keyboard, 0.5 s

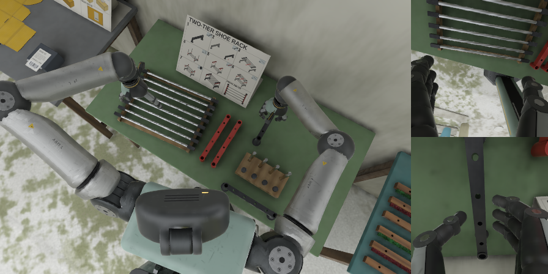R 295 1169 453, 0 100 0, -86 0 51, 39, tips 0 -29 145, 23 28 147, 0 27 147, -23 27 147. L -261 959 440, -1 100 0, 94 0 -34, 126, tips 0 76 145, 23 -74 147, 0 -74 147, -23 -74 147. Base. Camera 1260, -1 96 29, 100 1 0

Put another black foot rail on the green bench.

R> a33 r19 s40 q15
